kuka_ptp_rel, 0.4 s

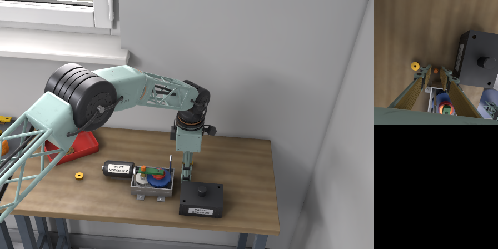R joints 36 64 61 0 55 54, 854 -591 24, 0 0 -100, -100 -1 0, 32. Torso joints 143. Camera -290 -601 1237, 76 1 -65, 6 -100 5

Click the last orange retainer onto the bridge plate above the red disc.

GRIP(0.0)
